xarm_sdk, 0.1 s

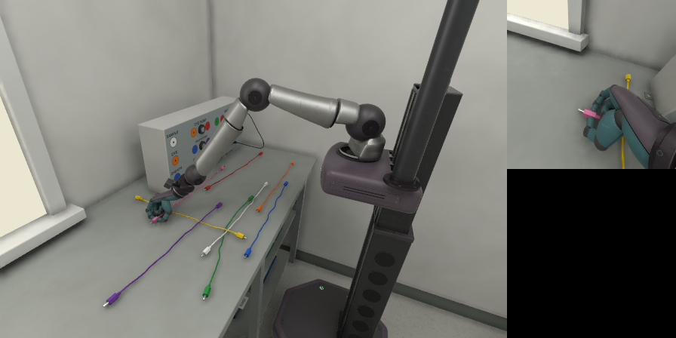R 687 299 836, 0 44 -90, 100 -1 0, 1, tips 18 35 105, 19 58 107, 6 45 62, -10 43 56, -22 42 51. Base. Camera 74 862 1455, 34 -82 -45, -92 -40 4
arm.set_servo_cartesian([686.7, 299.4, 835.6, 179.9, -26.3, 89.7])
arm.set_gripper_position(13)
arm.move_thumb(18.4, 35.2, 105.4)
arm.move_index(18.5, 58.5, 106.9)
arm.move_middle(6.5, 44.9, 62.5)
arm.move_ring(-10.4, 43.0, 55.7)
arm.move_little(-22.0, 41.6, 51.0)
base.move(0.0, 0.0, 0.0)

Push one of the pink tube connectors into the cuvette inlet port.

arm.set_servo_cartesian([677.8, 300.5, 875.3, 179.6, -31.1, 89.1])
arm.set_gripper_position(0)
arm.move_thumb(21.9, 61.0, 86.9)
arm.move_index(24.5, 32.3, 87.7)
arm.move_middle(6.5, 44.9, 62.4)
arm.move_ring(-10.6, 43.3, 55.5)
arm.move_little(-21.4, 41.0, 51.2)
base.move(0.1, 0.0, 0.0)
